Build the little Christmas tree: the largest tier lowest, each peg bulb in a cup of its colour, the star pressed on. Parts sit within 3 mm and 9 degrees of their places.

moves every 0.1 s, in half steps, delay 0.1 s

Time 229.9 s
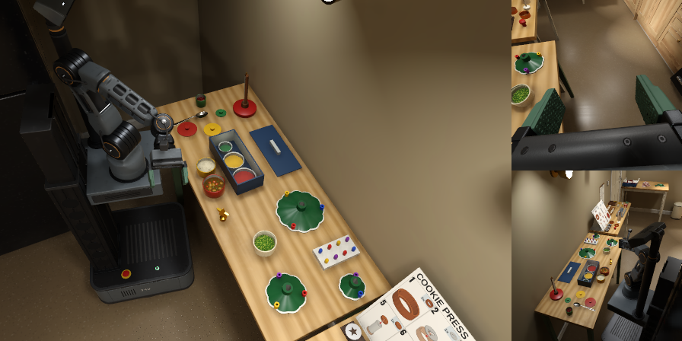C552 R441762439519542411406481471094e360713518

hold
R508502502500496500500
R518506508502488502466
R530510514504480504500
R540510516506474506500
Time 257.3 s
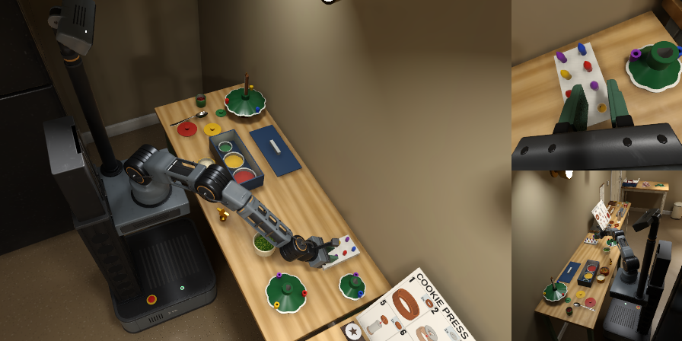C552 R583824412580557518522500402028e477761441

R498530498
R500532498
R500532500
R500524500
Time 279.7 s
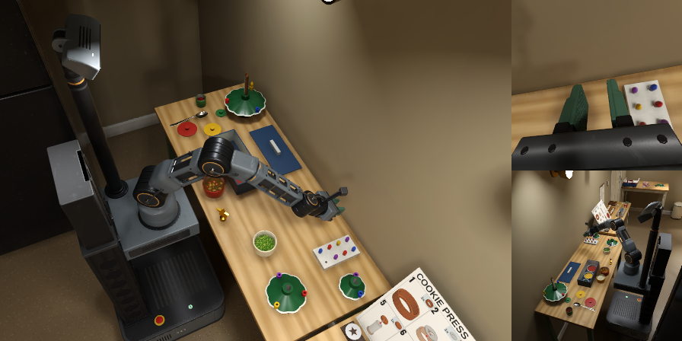C552 R590804447574558533541500409028e479732445

R539564419498500508500
R537562420498498508500
R534558424496498507500
R526550432497500505500
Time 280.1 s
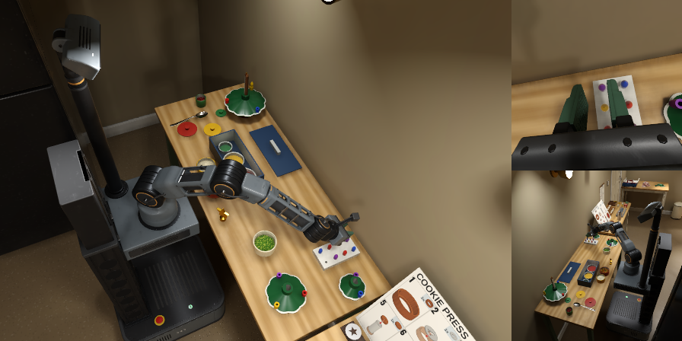C552 R598817430570563533542501409028e489747436

R520540447495502503500
R511524470
hold
R500498500500500500500
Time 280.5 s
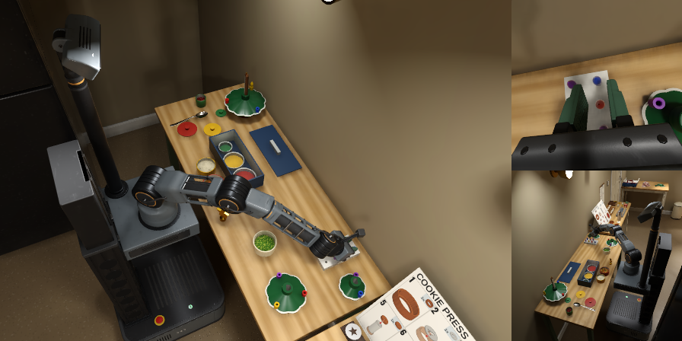C552 R601824421568566531542500409028e493760430

hold
hold
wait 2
R500512500
R500524500
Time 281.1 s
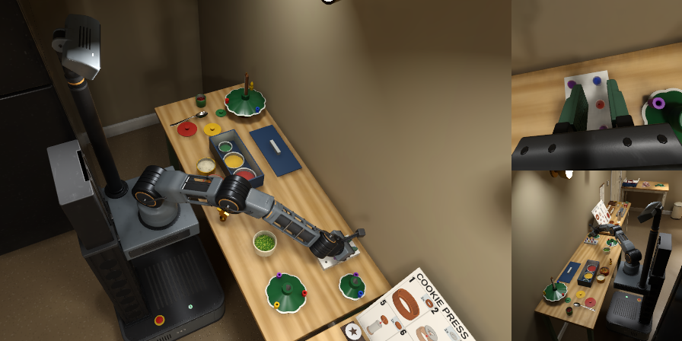C552 R601824421568566531542500409028e493760430

R500532502
R498532502
R498530502
R500526500
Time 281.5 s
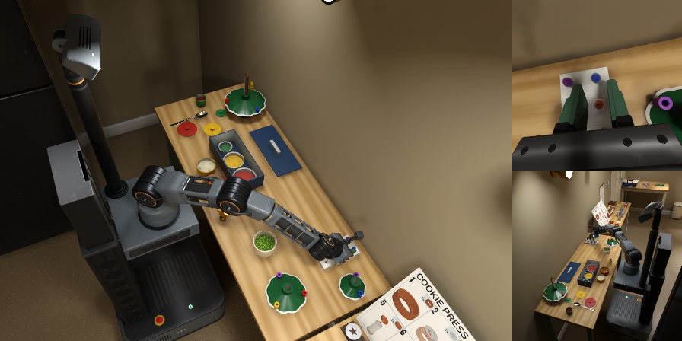C552 R601830421568566531542500409028e494763430

R500514500
R500504500
hold
R500500500500500500481
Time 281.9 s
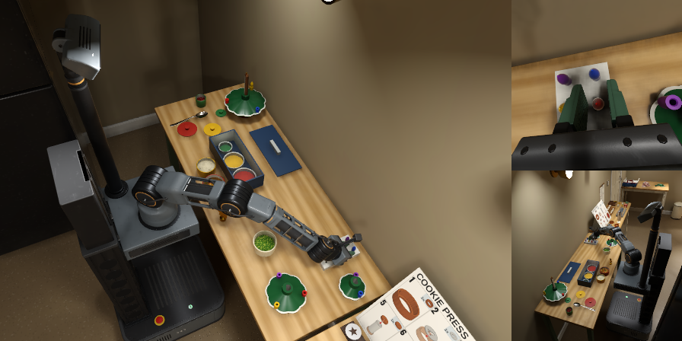C552 R601833421568566531542500409028e494764430

hold
R500500500
hold
hold
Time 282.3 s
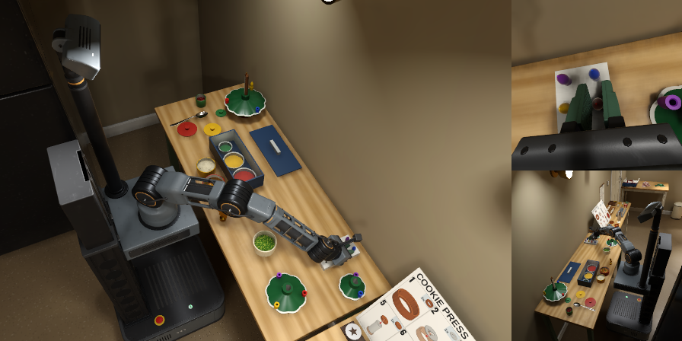C552 R601833421569566531542500409014e494765430

hold
hold
R500500500500500500495
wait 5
R500486500
R500468502
R497452512
R494448527502500502500
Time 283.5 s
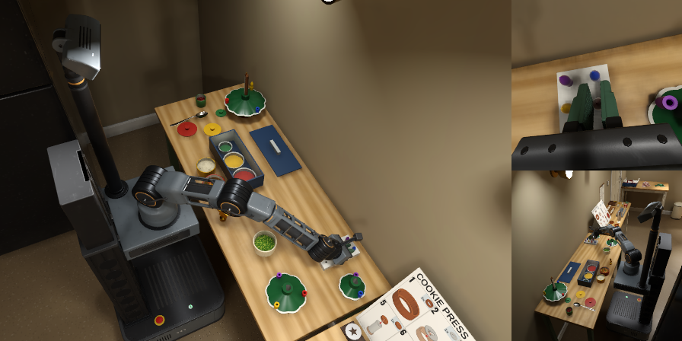C552 R601830421569566531542500409013e494763430

R487450550503500503500
R480456569503500505500
R474466586503500505500
R470476598503500505500
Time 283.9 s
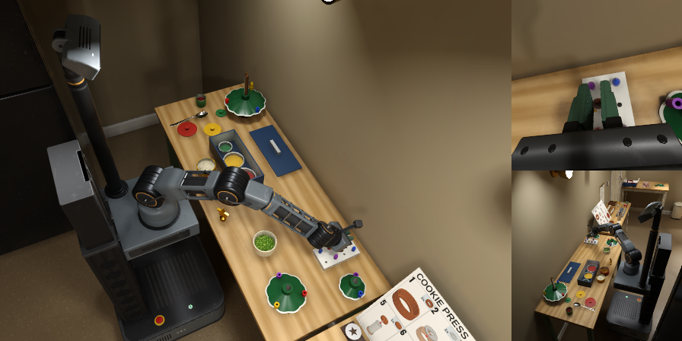C552 R599820430567566532541502409013e491752435

R466480605505500503500
R463482607503498503500
R464484605502496502500
R463484607502496502500
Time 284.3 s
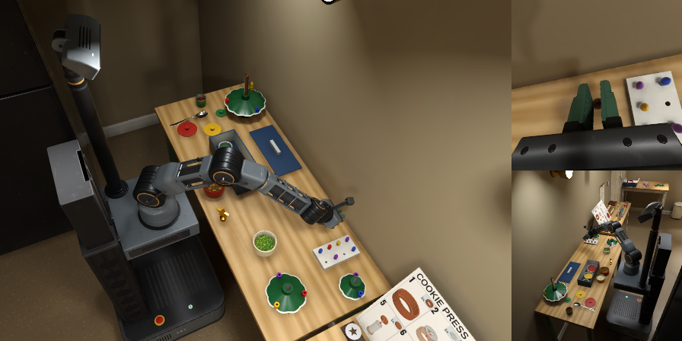C552 R592816451566567534541505409013e486741445

R462486604502496502500
R460488604500496502500
R460488604500494502500
R458488603500494502500
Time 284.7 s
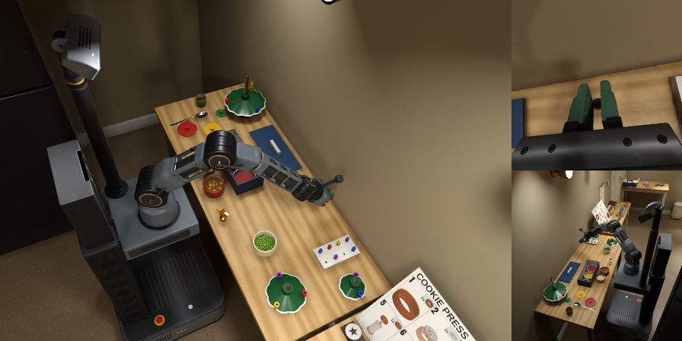C552 R584813473564568536544506410013e481733455

R456490603500494500500
R455492600500492500500
R452492602500492500500
R451492600498492500500
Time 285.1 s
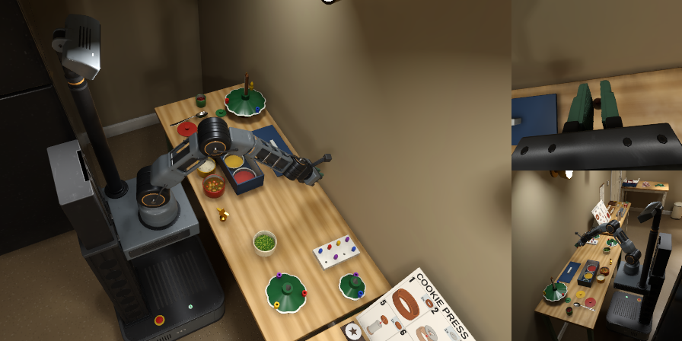C552 R575811494562568539548506412013e475729463

R448494601498492500500
R447494599498490500500
R445496598500490500500
R443496596500490500500
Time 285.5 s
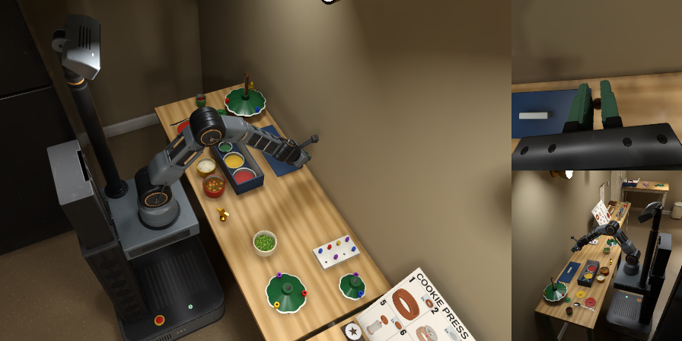C552 R564809515560569541553505415013e470726471

R441496595500490498500
R439496595498490498500
R436498592498490500500
R434498592498490500500
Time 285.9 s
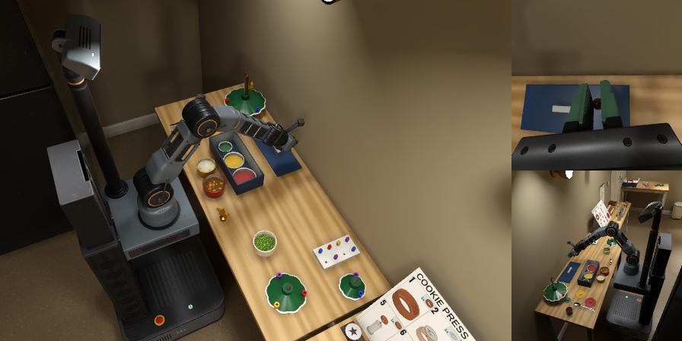C552 R552809535558568545559504419013e465725478

R433500587500490498500
R431500589500490498500
R429500586500490498500
R428500584500490498500
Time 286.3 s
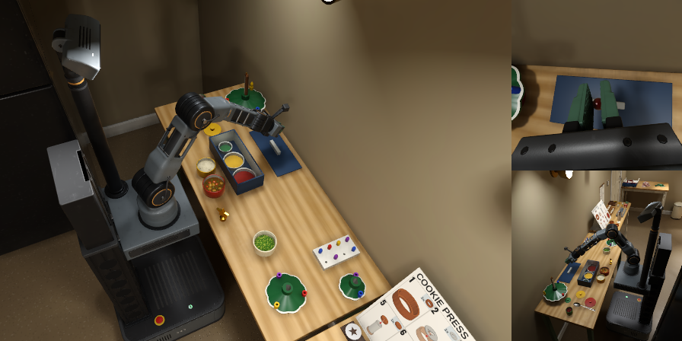C552 R538809554555568548564503423013e459724486

R426502584498490500500
R424502583498492500500
R422504581498492500500
R421504578500492498500
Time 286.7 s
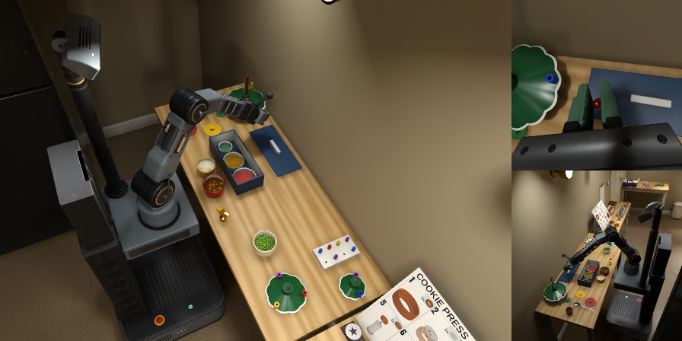C552 R523809571553568551569501427013e454725493

R421506578500492498500
R419506576500494498500
R417506576500494498500
R418508572500494498500
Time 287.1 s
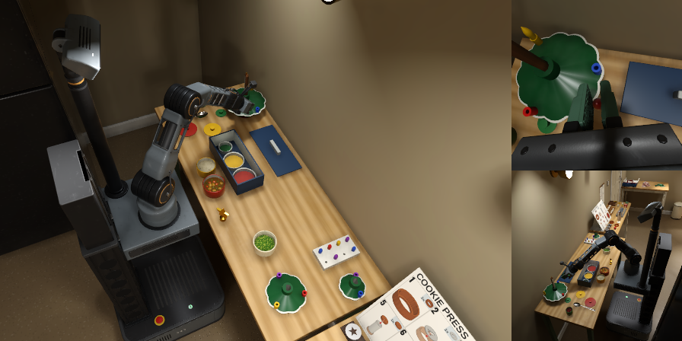C552 R506810588551567554572500431013e448728500

R419510570
R424510565500496498500
R432510554
R446508541
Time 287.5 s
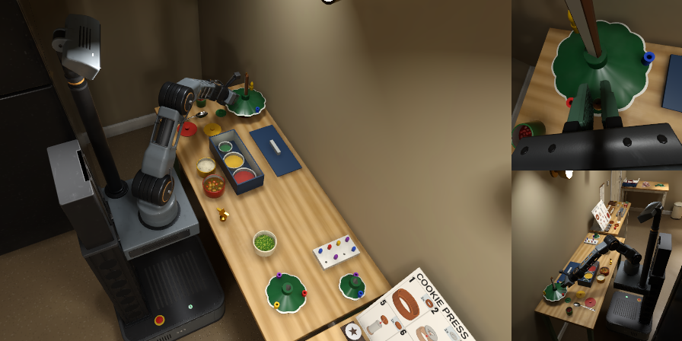C552 R489812602550566555574499433013e441732508

R468504523
hold
hold
hold
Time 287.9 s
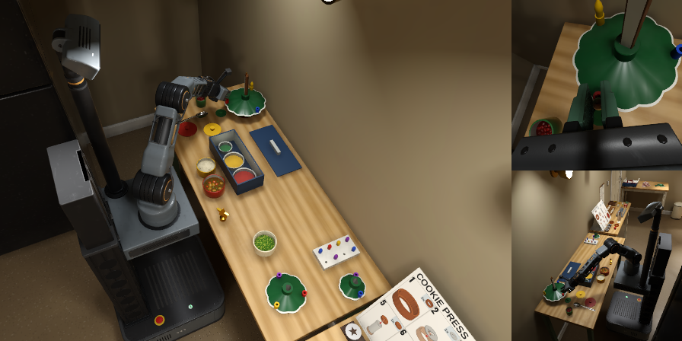C552 R482813608550566556575499434013e438735511

hold
hold
R502502502
R503502507
R504504509
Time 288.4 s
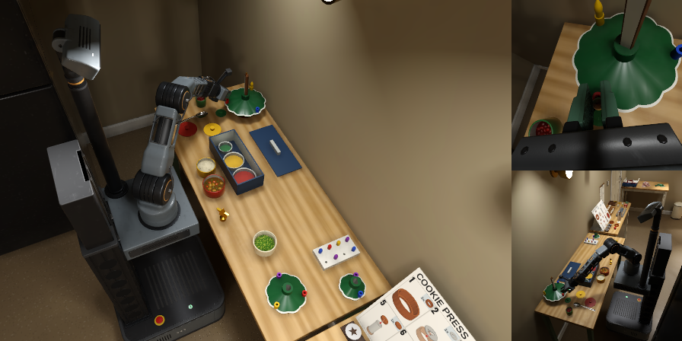C552 R482814608550566556575499434013e438735511

R506502510
R506502510
R504504509
R503508505
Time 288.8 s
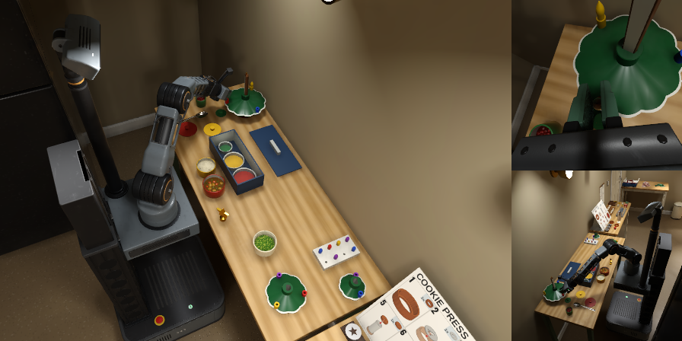C552 R483814610550566556575499434013e439737513

R502510502
R500510500
R500510500
R500512500
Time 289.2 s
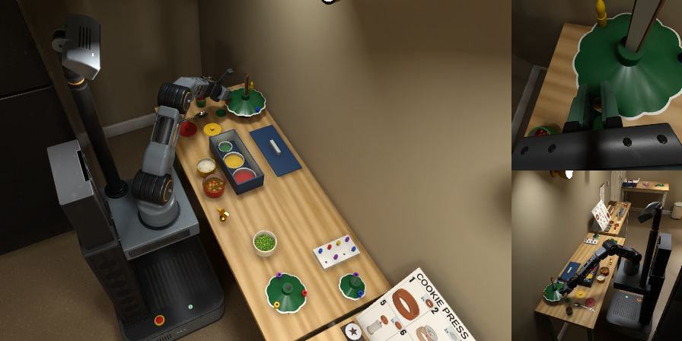C552 R483816611550566556575499434013e439738514

R500512500
R500508500
hold
hold
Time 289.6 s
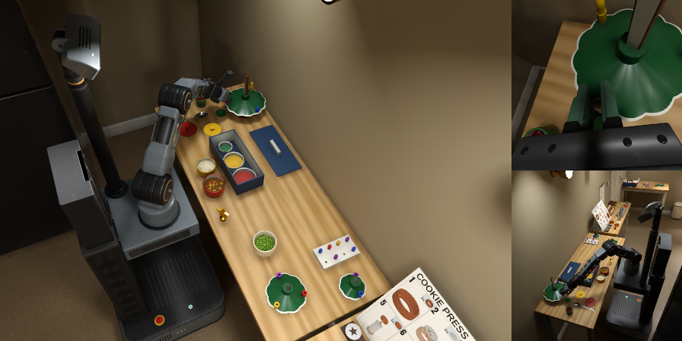C552 R483818611550566556575499434013e439739515

hold
hold
R500502498
hold
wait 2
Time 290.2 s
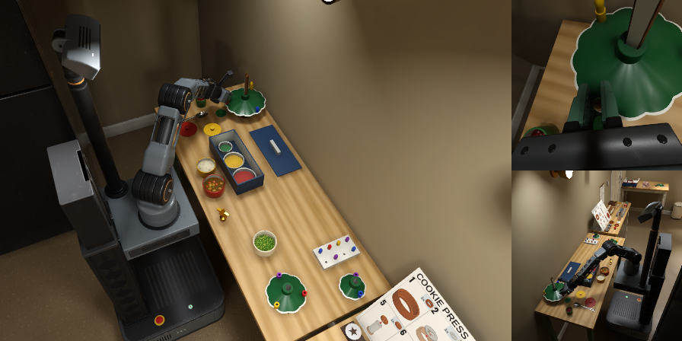C552 R483818611550566556575499434013e439739514

R500502500500500500515
hold
hold
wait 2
R500498500
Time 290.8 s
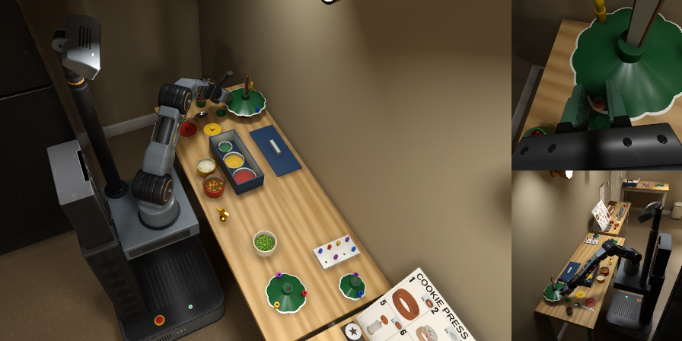C552 R483819611550566556575499434028e439739515

hold
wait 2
R499480496
R499460487
R502448474
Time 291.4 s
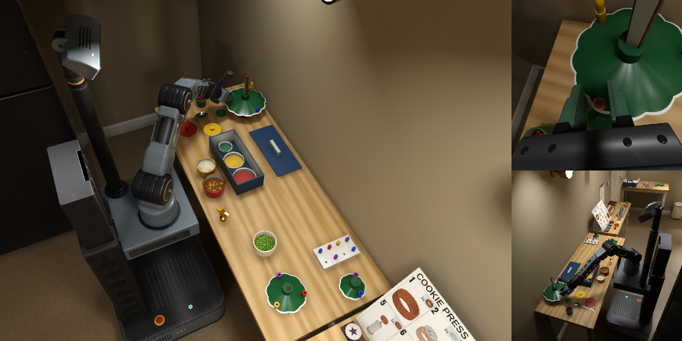C552 R483817610550566556575499434028e439738514

R511450459500502500500
R528462447500504500500
R548476435500506500500
R569492430498508500500
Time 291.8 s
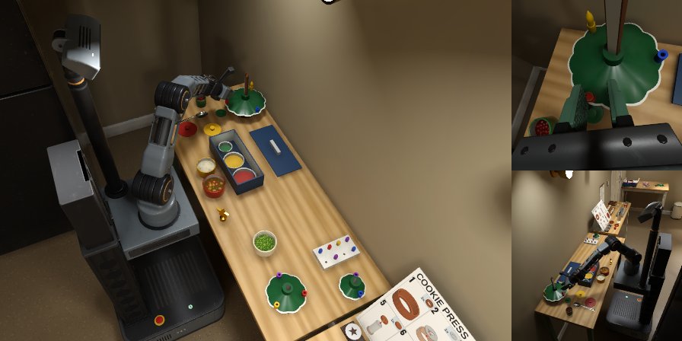C552 R485807603551566556574500433028e439730506

R582502428498510502500
R586508429498512502500
R586508427500514500500
R587508425500514500500
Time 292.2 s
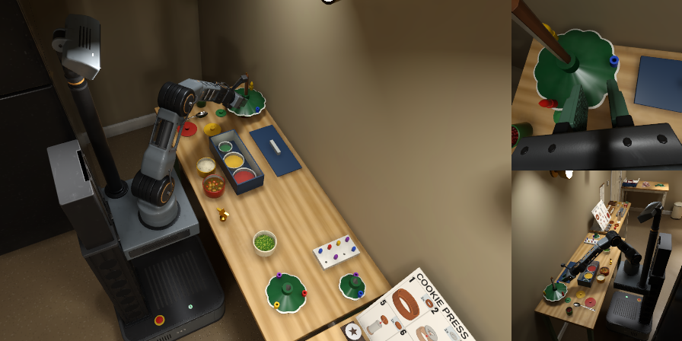C552 R501807588554567551570499428028e444726499

R585506423500514502500
R584506421500514502500
R582506420500514502500
R580508420500514502500
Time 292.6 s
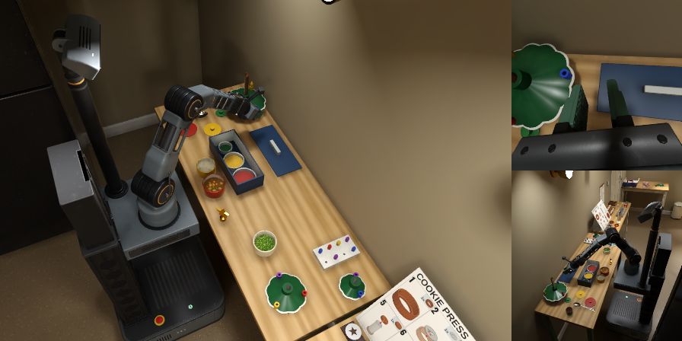C552 R519808572558567546562500422028e451725494

R578506417500514500500
R577506415500514500500
R575506414500514502500
R573508412500516502500
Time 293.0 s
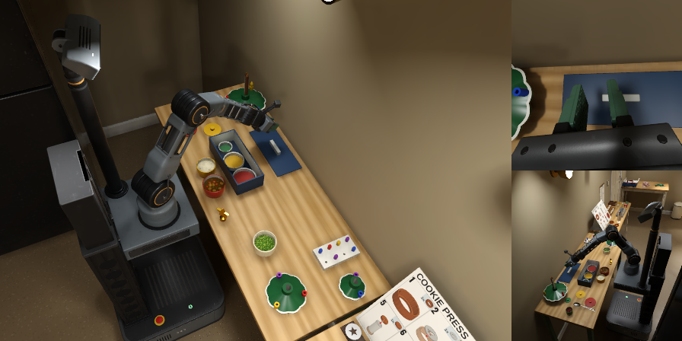C552 R535810555562568540554500416028e457724488

R571506412500516500500
R568506409500516500500
R566506408502514502500
R564506406502514502500
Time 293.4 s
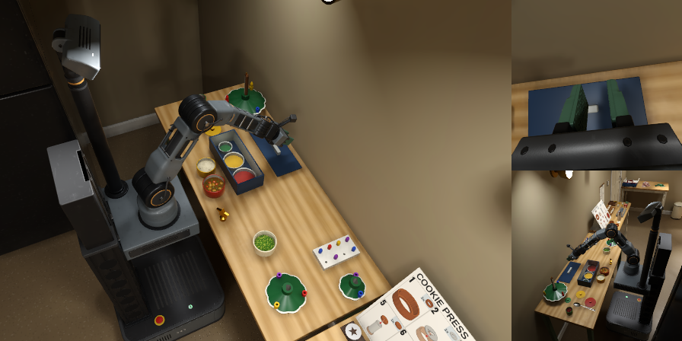C552 R550811537565568533545501411028e463725482

R563506406500514500500
R561504403500516500500
R559506401502516500500
R558506400502514500500
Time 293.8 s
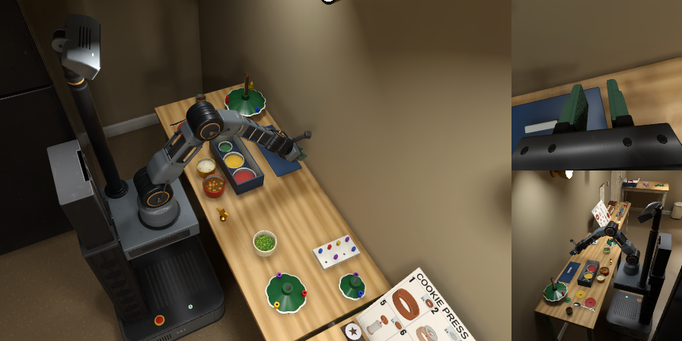C552 R563813517567569527535502406028e469726475

R556506400500514500500
R552506399500514500500
R552506399500514500500
R550504398500514500500
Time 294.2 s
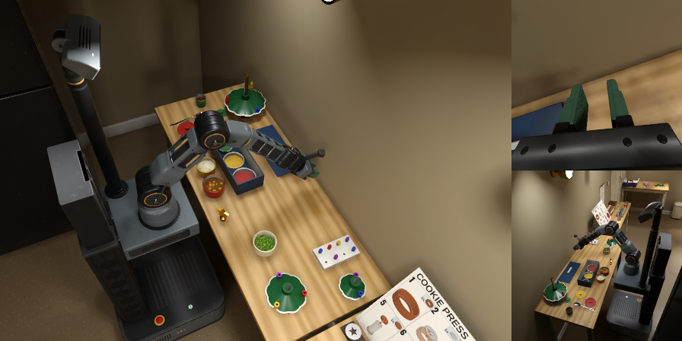C552 R575814496570569521526503403028e475729468

R548506398500512500500
R548504396500512500500
R547506394500512500500
R544506395498512500500
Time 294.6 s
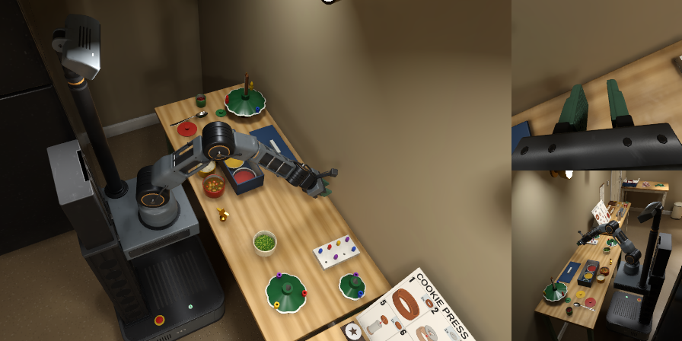C552 R585815474572568515517504402028e480733460

R542506395498512498500
R542506395498510498500
R540506394498510498500
R540508396497510497500
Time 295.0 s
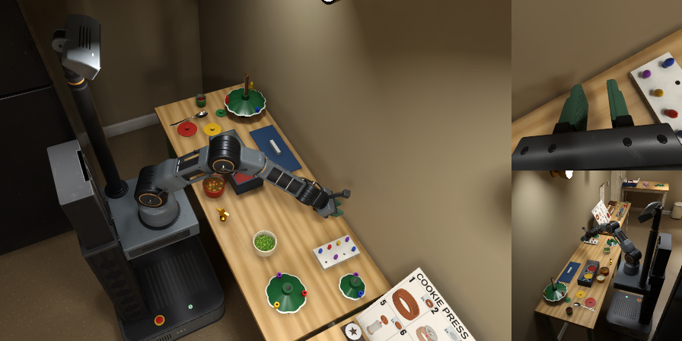C552 R594817452573568509509503400028e485739451

R541510401497508497500
R547518412497506497500
R549524427498506498500
R546530451498504498500
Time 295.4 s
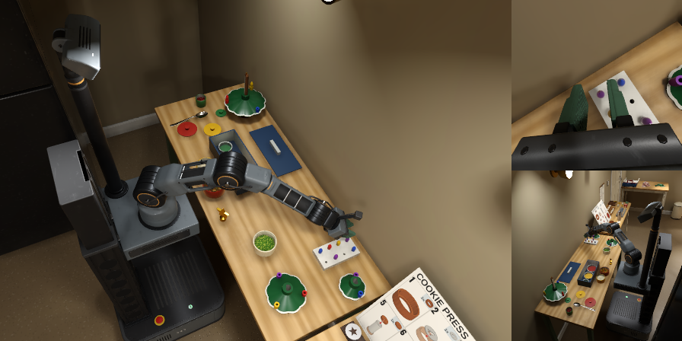C552 R603819431574567503504501400028e491749443

R539530472
R523520489
R509508496
R500498500
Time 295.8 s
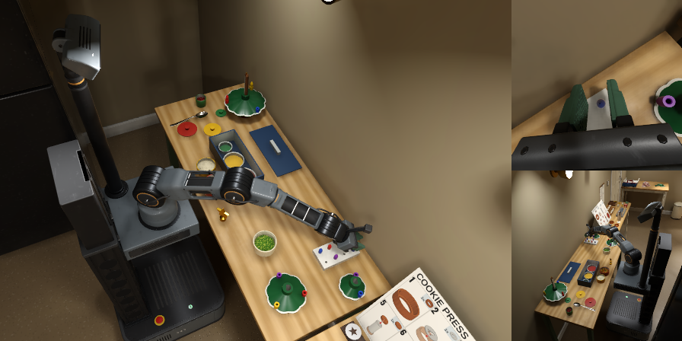C552 R611825424575566502502500400028e496761439

R500500502500502500500
R500500502
hold
R500500500
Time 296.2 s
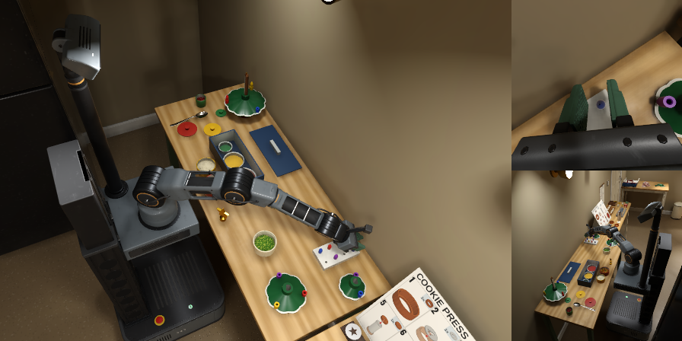C552 R611825424575566501501500400028e496761439

R500510500
R500522500
R502532500
R502534500
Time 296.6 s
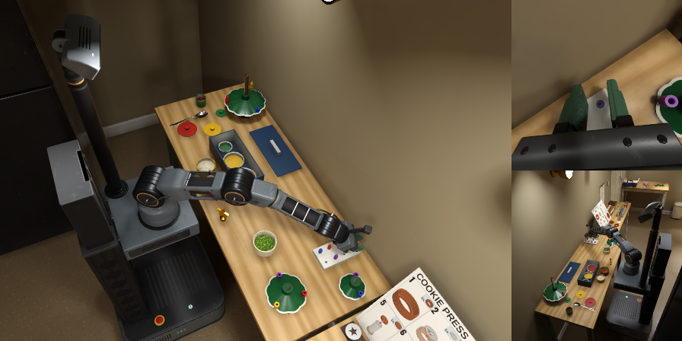C552 R610827424575566501501500400028e496762439

R500532502
R500522500
R500512500
R500504500
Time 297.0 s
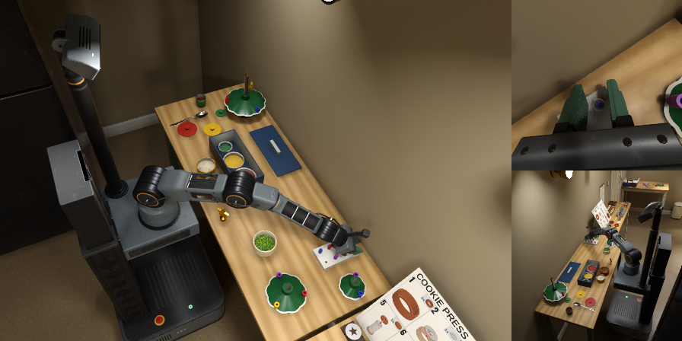C552 R611833424575566501501500400028e497766439

hold
R500500500500500500481
hold
hold
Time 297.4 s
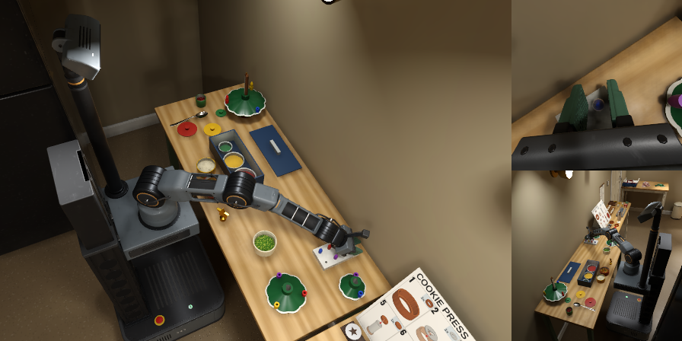C552 R611834424575566501501500400028e497767439

hold
hold
hold
hold
R500500500500500500495
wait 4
R500484500
R500466502
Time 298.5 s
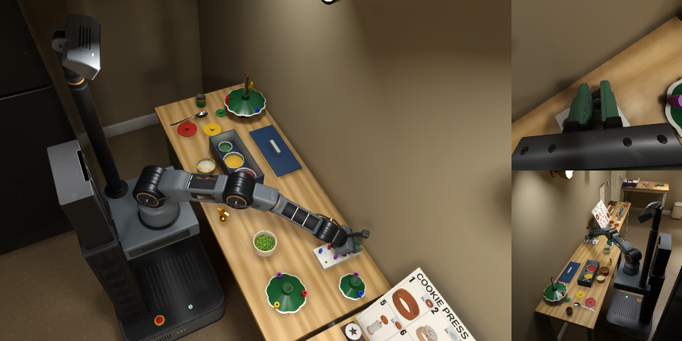C552 R611834424575566501501500400013e497767439

R491452512500498500500
R482450525502498502500
R467452544503496505500
R453458561505494507500
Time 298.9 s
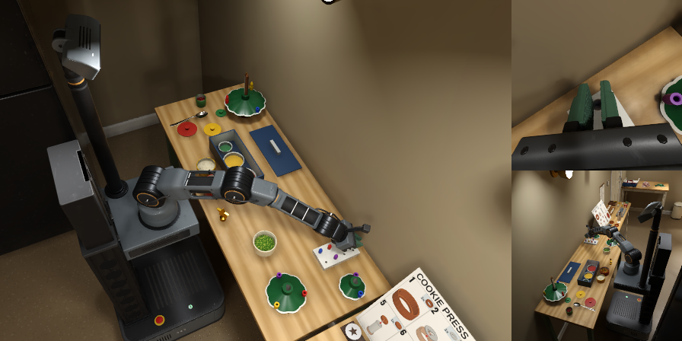C552 R609825426575566502502500400013e495759440

R440470577504494509500
R433478585504494509500
R428482590505492507500
R428482590505492507500
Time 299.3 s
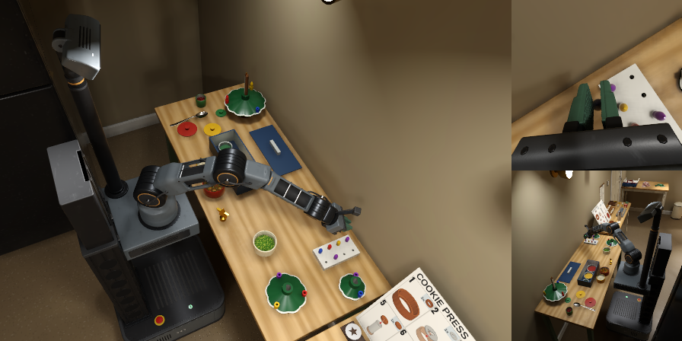C552 R598818441571570506506503400013e488744447

R429484588503492505500
R428486590501490504500
R428486590501490504500
R430486591502490502500
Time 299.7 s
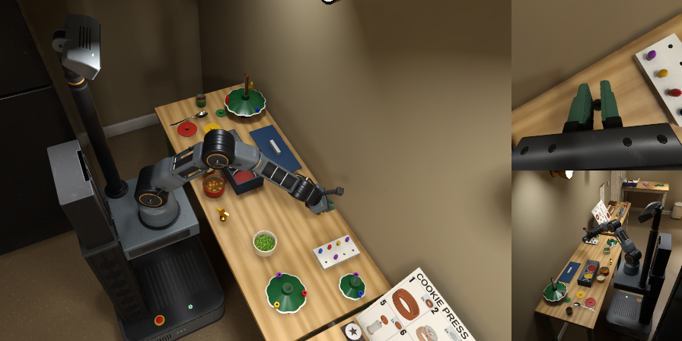C552 R583815460568572512512506401013e479731454

R432488591500490502500
R432488593500488502500
R434490594500488500500
R436490594498488500500
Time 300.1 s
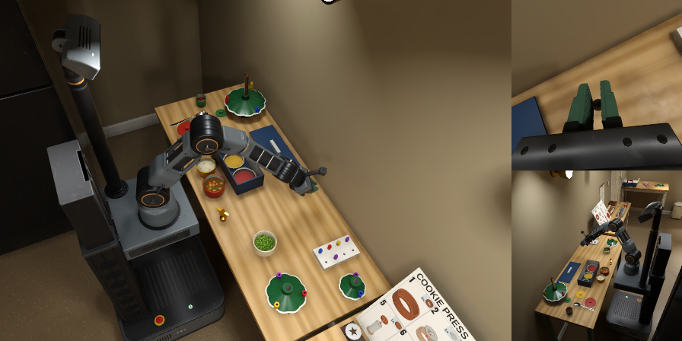C552 R569812479566573517519506402013e469724461

R435492596498486498500
R437492596498486498500
R441494595498486498500
R445494598498484498500
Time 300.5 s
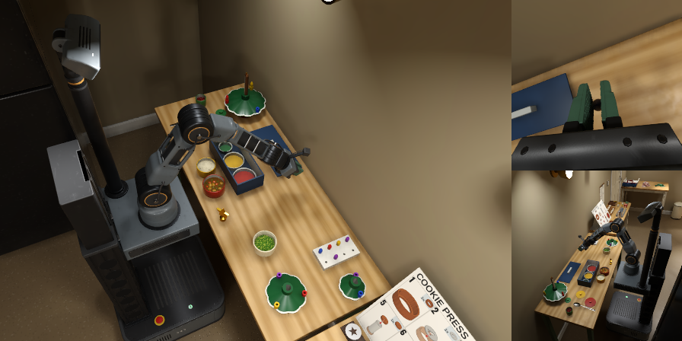C552 R555810499565572522527504404013e461719467

R448494601498484498500
R450496603497484497500
R454498604497486497500
R456500605496486499500
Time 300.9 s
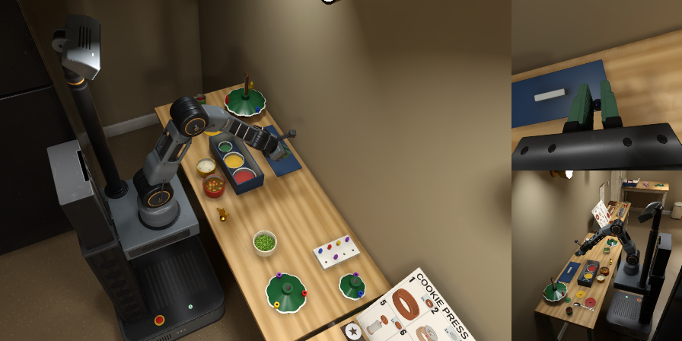C552 R544809519564571528538502408013e457718474

R457500607498486498500
R459502608498486498500
R461504608498488498500
R463504609500488498500
